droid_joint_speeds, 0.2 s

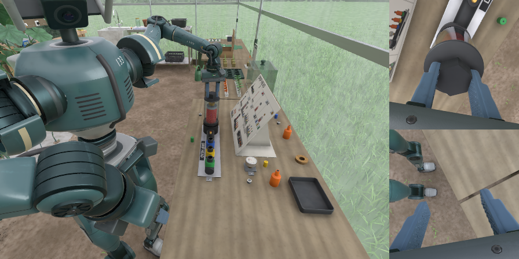R joints 123 59 -121 118 -57 64 -52, 382 -175 303, -6 43 -90, 99 16 0, 66. L joints 66 124 -80 122 -83 74 -55, 196 521 231, 0 -1 -100, -80 -61 1, 36. Torso joints 495. Base. Camera 579 -326 648, -41 72 -56, 87 49 -1

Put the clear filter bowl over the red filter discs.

[0.00, 0.01, 0.00, 0.00, 0.00, 0.00, 0.00, 0.40, 0.01, 0.03, 0.00, 0.01, 0.03, -0.02, -1.84, 0.75, 0.000, 0.000, 0.000, 0.00]
